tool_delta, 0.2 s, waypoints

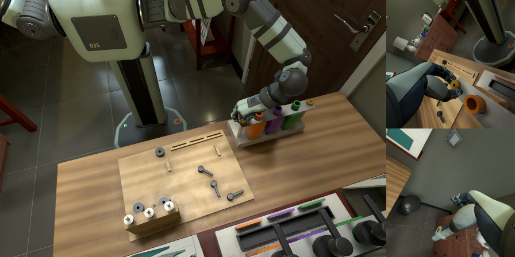R -628 297 292, 1 100 -1, -22 0 -98, 81, tips 13 -10 103, 18 89 104, 3 90 105, -11 90 102. L 149 601 420, 0 100 -1, 100 0 -2, 21, tips 14 -22 105, 20 -55 104, 5 -55 105, -8 -34 50. Base. Camera 1536, -3 84 54, 100 3 0

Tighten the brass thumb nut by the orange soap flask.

R499500500 L499499499499500505501t499501500i500499500m500500500r500500500 B500500500
